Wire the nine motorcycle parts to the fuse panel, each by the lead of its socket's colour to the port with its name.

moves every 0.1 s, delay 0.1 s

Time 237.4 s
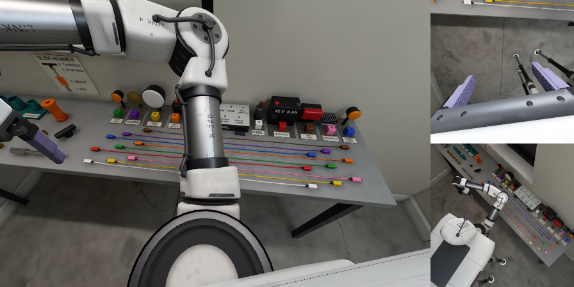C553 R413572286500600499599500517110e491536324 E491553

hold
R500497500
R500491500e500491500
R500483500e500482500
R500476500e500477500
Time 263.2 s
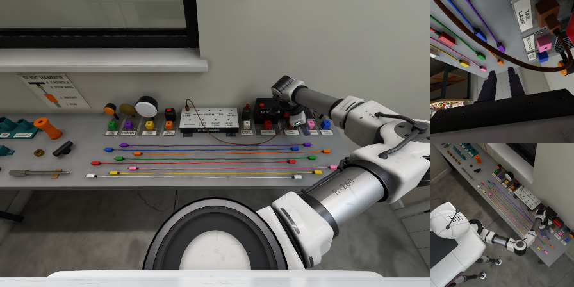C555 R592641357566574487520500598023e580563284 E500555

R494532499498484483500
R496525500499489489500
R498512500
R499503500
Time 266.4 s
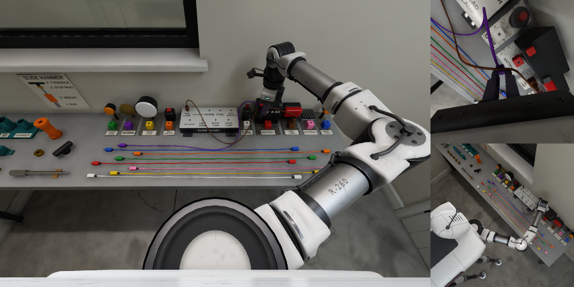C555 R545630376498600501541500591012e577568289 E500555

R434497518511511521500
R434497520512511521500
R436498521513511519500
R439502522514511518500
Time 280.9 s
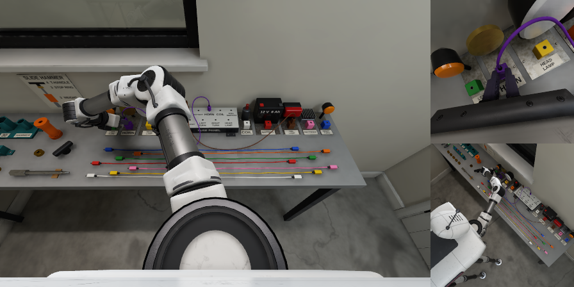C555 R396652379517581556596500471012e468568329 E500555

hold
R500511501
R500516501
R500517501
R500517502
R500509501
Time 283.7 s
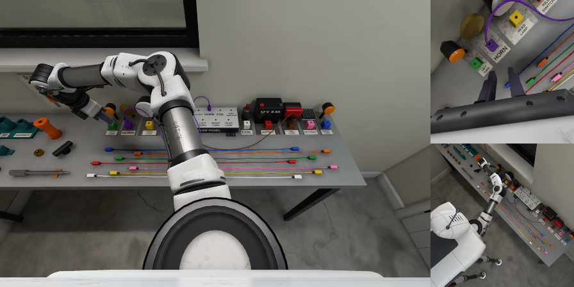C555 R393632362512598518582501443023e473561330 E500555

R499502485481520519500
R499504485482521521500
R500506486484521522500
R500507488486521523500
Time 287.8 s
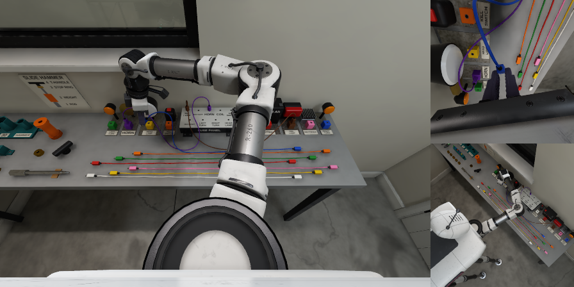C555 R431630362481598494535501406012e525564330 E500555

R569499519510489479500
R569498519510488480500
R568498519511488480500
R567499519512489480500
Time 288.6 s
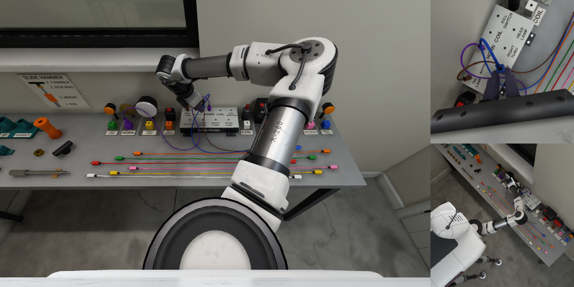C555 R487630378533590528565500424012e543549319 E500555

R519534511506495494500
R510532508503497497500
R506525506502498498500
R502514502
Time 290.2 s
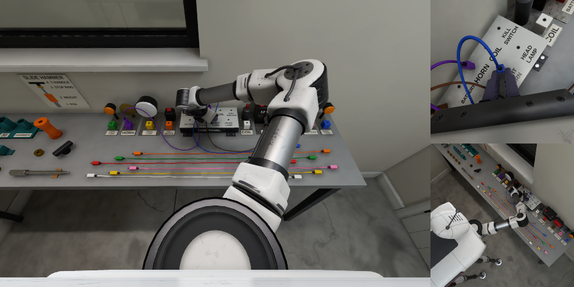C555 R498650384540582541571500430012e545559321 E500555

hold
R501508501
R501512501
R502512501
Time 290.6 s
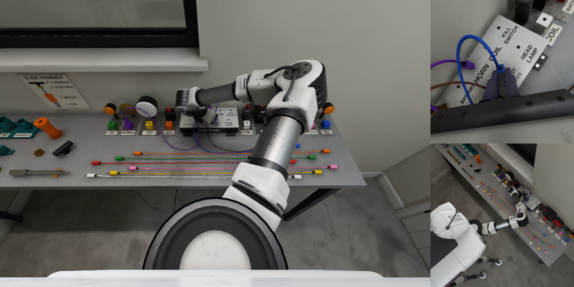C555 R498651384541582541571500430012e544560322 E500555

R501509501
R501506501
R501502501
R501500501
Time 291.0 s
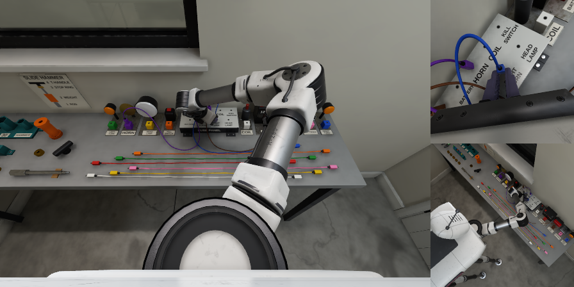C555 R498651384541581541571500430012e544560322 E500555

R500498500
hold
hold
R500498500500500500511
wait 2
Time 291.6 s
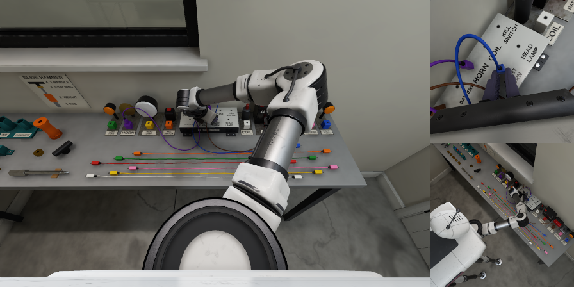C555 R498651383540582540571500430012e545560321 E500555

hold
hold
R500501500
R497492497
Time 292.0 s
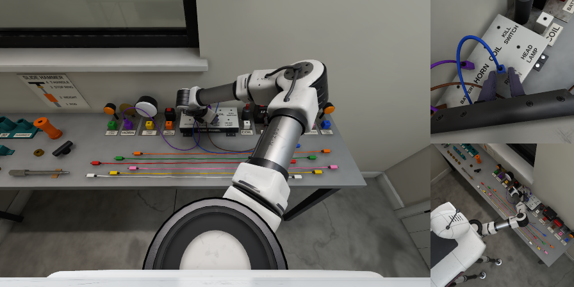C555 R498651384540582541571500430023e545560321 E500555

R492477491
R489462485500503501500
R489454481498509502500
R497458479496520504500
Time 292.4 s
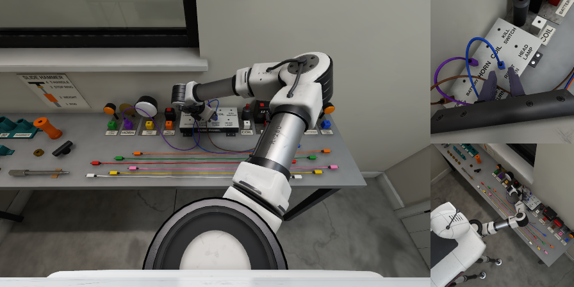C555 R495642380540582540570501429023e545554320 E500555

R508470480495531507500
R518482482495538510500
R522489484496541511500
R523493485497541512500
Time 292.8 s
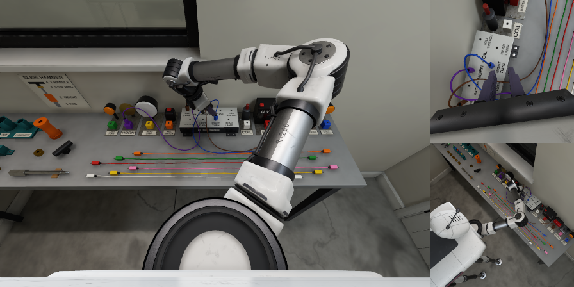C555 R497628372543588518536501407023e546548317 E500555

R524495486499541512500
R525495486501541511500
R525495486503540511500e530508477
R526496487505540511500e533506471
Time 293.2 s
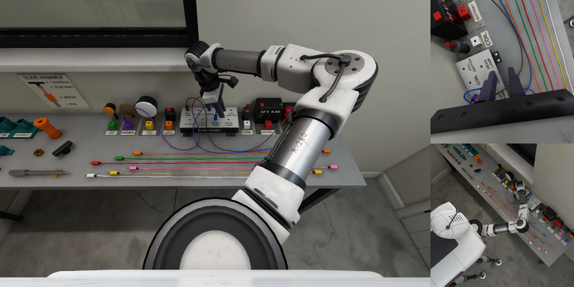C555 R507625366530595493476500403023e556550310 E500555

R527497488506540510500
R527498488508540510500
R527499488510540509500
R528500489512539507500
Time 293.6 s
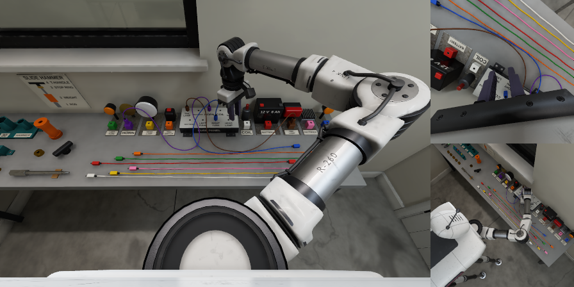C555 R519624361509599490426500433023e570552296 E500555

R529501490513539505500
R530502491514539503500
R530504492515539502500
R531506492516539500500
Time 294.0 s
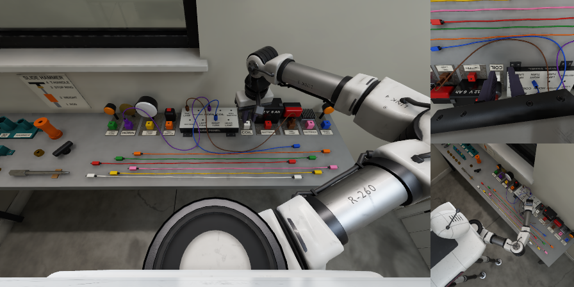C555 R531624356500600507401501486023e580551277 E500555

R532507493516539497500e507494468
R532509495516538495500e504495477
R532511496516538492500e501496489
R532513496515538489500
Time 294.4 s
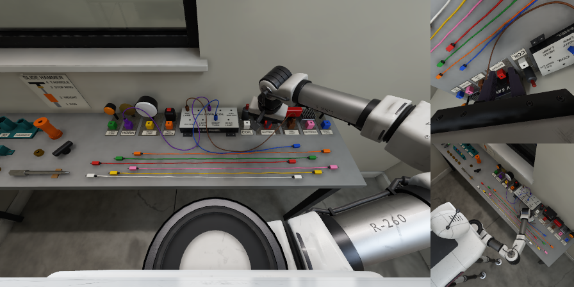C555 R544627354513595527409500542023e584549263 E500555

R532515496514538487500
R533519496513537485500
R534523497511537483500
R533527497509535481500
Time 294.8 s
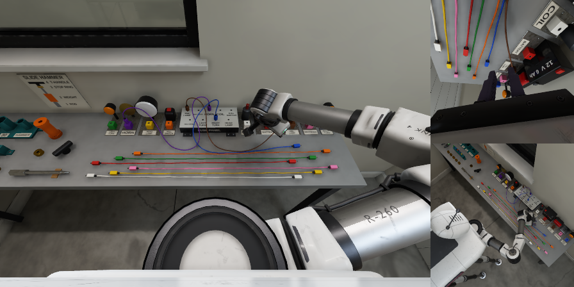C555 R558633352546584530445501583023e583550268 E500555

R530533498506532481500
R526535498504526482500
R520532498502519485500
R513523499500512490500
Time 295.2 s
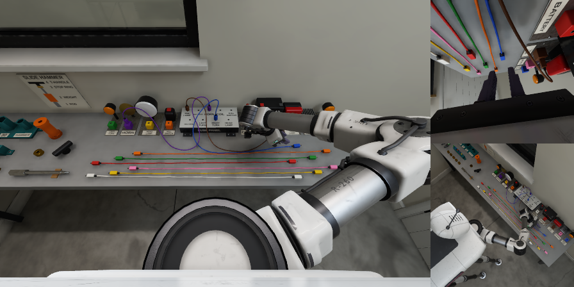C555 R571647351576565509488500599023e579563286 E500555

R506511499500506495500
hold
hold
hold
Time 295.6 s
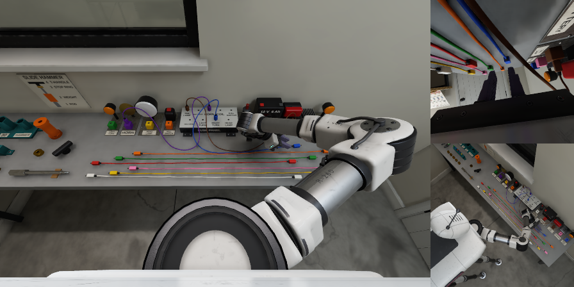C555 R575653350582557501499500600023e576569292 E500555

R513503505499497500500
R526506508500494500500
R531510508500494500500
R527512507500495500500
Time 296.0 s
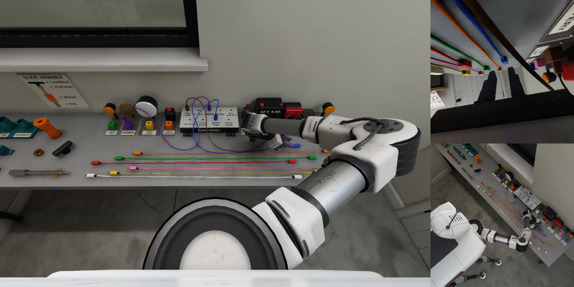C555 R580654352582557504495500600023e577569290 E500555

R519513505500496500500
R511513502500498501476
R505509500
R502503500500500500500
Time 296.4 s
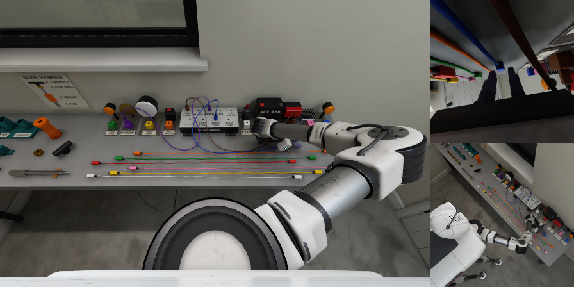C555 R589659354581557508490500599023e579571287 E500555

hold
hold
hold
R501498501500501501500
R506487504500505506500
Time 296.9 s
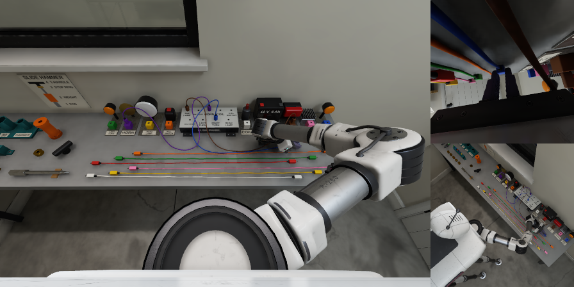C555 R589660354581558508490500599012e579571287 E500555

R513474508500509513500
R520467511500514519500
R523466513501518522500
R524471514503521523500
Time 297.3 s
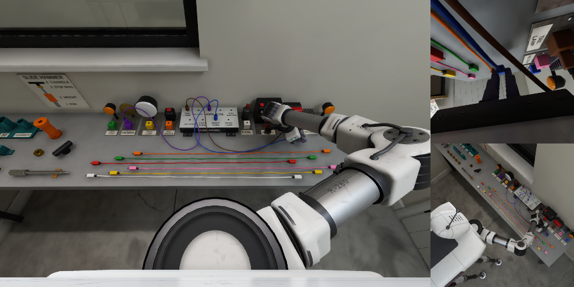C555 R594651358571570498502500600012e580566283 E500555

R523477512505521523500
R523483511507521523500
R522485510509522522500
R521488510510523520500
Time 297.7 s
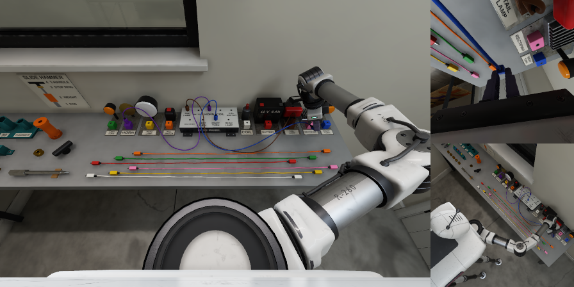C555 R604640363540590486533500594012e581567283 E500555

R521489510511523519500
R521491510513522518500
R522491510515522517500
R521493510517523516500
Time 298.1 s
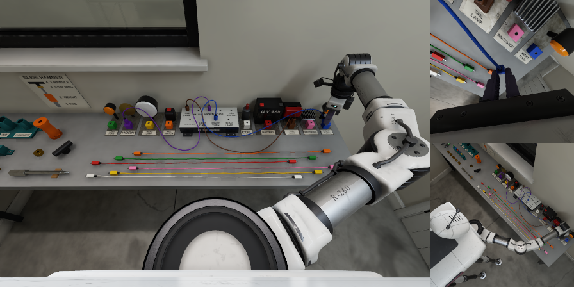C555 R613636368508599493563500578012e580572285 E500555

R521494511518523514500
R520496511518523512500
R519497512519523511500
R519502513521523509500
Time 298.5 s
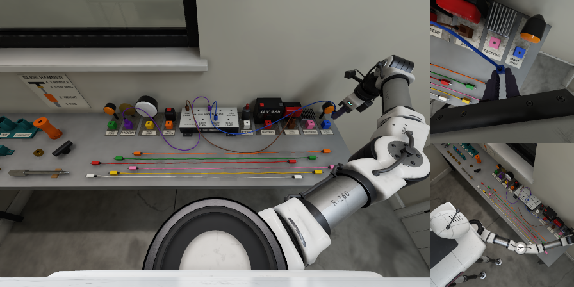C555 R622633372488597520585500552012e581576284 E500555

R518508514521522507500
R512521515517518505500
R506532515512513503500
R501533512508509501500
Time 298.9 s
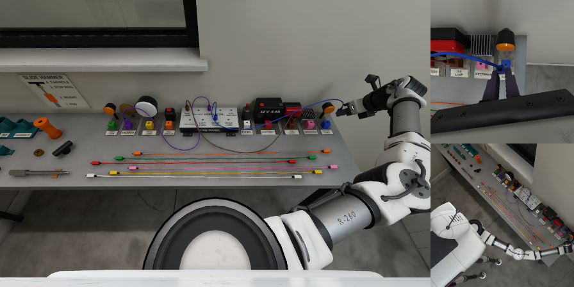C555 R629637378488586550597500523012e584585275 E500555

R500526508504505500500
R499515504502502500500
hold
hold
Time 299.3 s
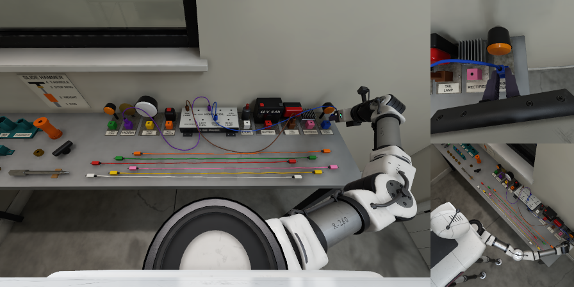C555 R629648382492582557599500514012e583593274 E500555

hold
hold
hold
R500505500
R500509500
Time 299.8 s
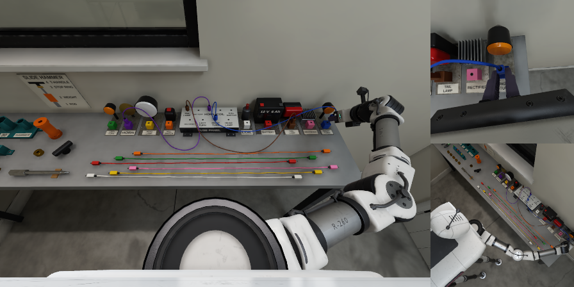C555 R629648382492582557599500514012e583593273 E500555

R499511500
R499510500
hold
R500504499
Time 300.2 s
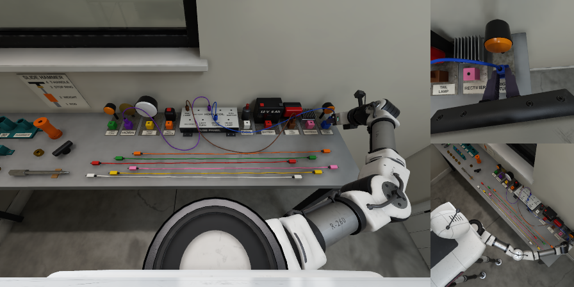C555 R629652382492581557599500514012e583595274 E500555

hold
hold
R500512500
R500519500
R500520500
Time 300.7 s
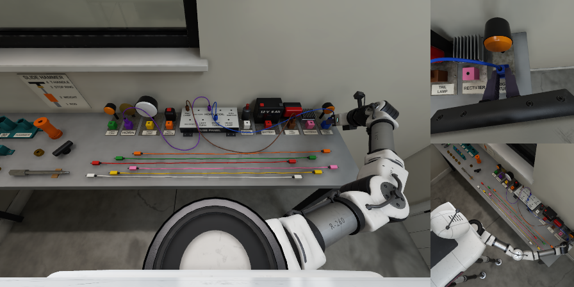C555 R629653383492581558599500514012e583595274 E500555

R500517500
R500513500
R500507500
R500502500
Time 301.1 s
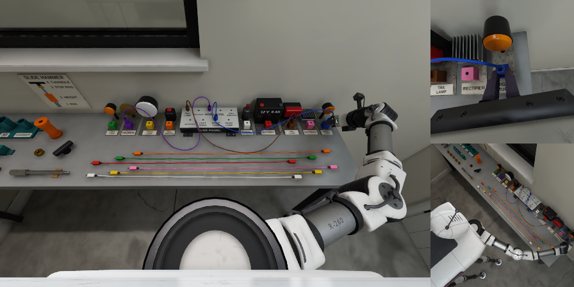C555 R629653383492580559599500514012e583596275 E500555

R500498500
R500497500
hold
hold
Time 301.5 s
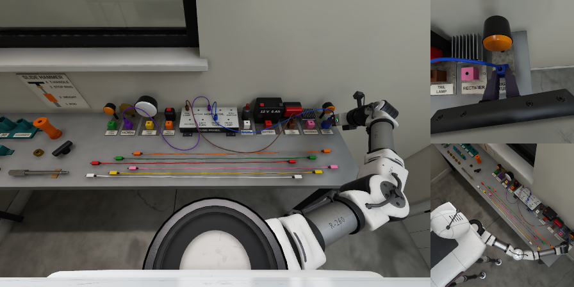C555 R629653382492582557599500514012e582595274 E500555

R500497500500500500511
hold
hold
R500499499
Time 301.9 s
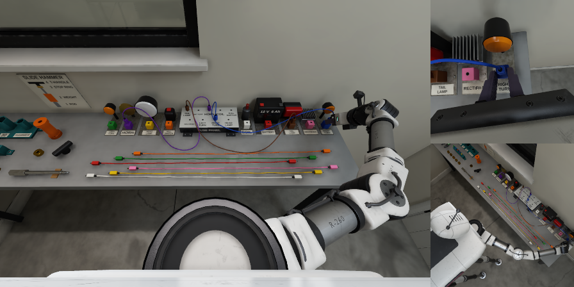C555 R629652382492582557599500514023e582595275 E500555

R501493495
R501479489
R502466481498499500500
R501458476495496499500
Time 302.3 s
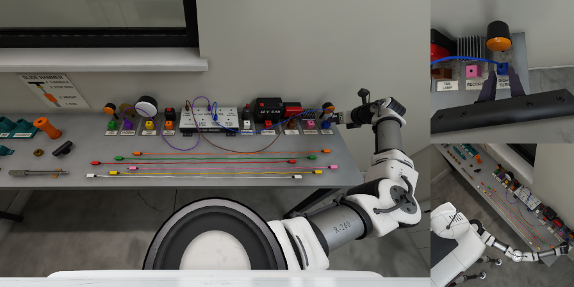C555 R629646379492582556599500514023e584593271 E500555

R499463474489490498500
R496476474482484496500
R493487477477480494500
R493494480476478491500
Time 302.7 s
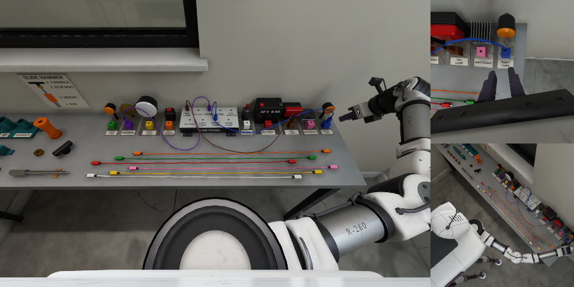C555 R629633368488592538595499531023e586582268 E500555

R493498482477478489500
R492501483478478488500
R492502484479479486500
R492503485480479484500
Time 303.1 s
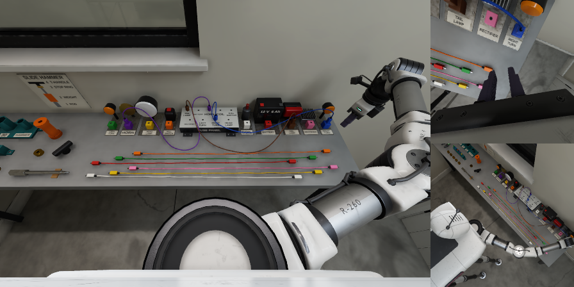C555 R626632360498600504580499560023e583573278 E500555

R492503485481479483500
R492504486483479481500
R491506486485479480500
R489508487486478479500
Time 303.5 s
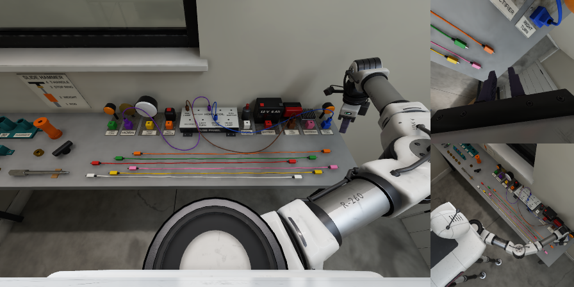C555 R622634354528594482557499582023e583567278 E500555

R487511489488478479500
R486515490491478478500
R483520491493479478500
R480527494495480480500
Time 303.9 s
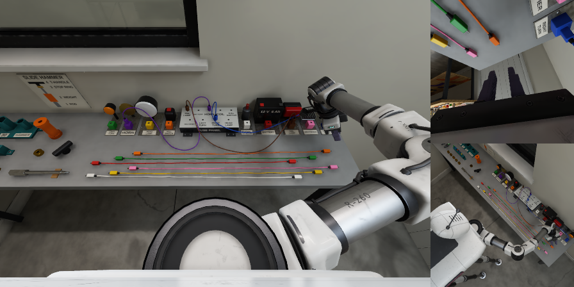C555 R617639349562576483527499596023e583561275 E500555

R479530498496483483500
R481530500498486486500
R486521501499490491500
R493510500
